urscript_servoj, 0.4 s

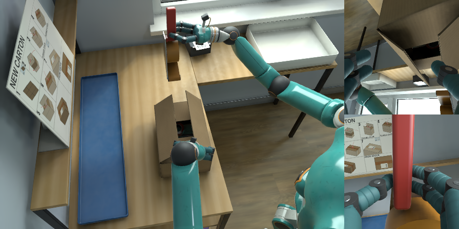R joints 78 44 8 71 84 -42 56, 784 -280 416, 83 54 16, 55 -83 -9, 16, tips 0 -16 145, 12 17 146, -12 16 145. L joints 110 66 -62 101 -67 68 67, 529 49 250, 8 -57 -82, 99 13 1, 79, tips 0 49 146, 12 -48 146, -12 -48 147. Torso joints 388. Base. Camera 358 524 1144, 28 -51 -81, -89 -45 -2
servoj([1.3571, 0.7733, 0.1424, 1.2479, 1.4731, -0.7293, 0.9844]) # right
rq_move(223) # right
set_thumb([0.000, -0.016, 0.145]) # right
set_index([0.012, 0.017, 0.146]) # right
set_middle([-0.012, 0.016, 0.145]) # right
servoj([1.9275, 1.1587, -1.0819, 1.7555, -1.1695, 1.1921, 1.1675]) # left
rq_move(95) # left
set_thumb([0.000, 0.049, 0.146]) # left
set_index([0.012, -0.048, 0.146]) # left
set_middle([-0.012, -0.048, 0.147]) # left
set_torso([0.388])
set_base([0.000, 0.000, 0.0000])

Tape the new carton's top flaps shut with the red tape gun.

servoj([1.2416, 0.6852, 0.2334, 1.2490, 1.5229, -0.6348, 1.0937]) # right
rq_move(254) # right
set_thumb([0.000, 0.008, 0.132]) # right
set_index([0.012, -0.004, 0.137]) # right
set_middle([-0.012, -0.001, 0.138]) # right
servoj([1.9297, 1.0841, -1.1164, 1.6538, -1.2419, 1.0965, 1.3440]) # left
rq_move(94) # left
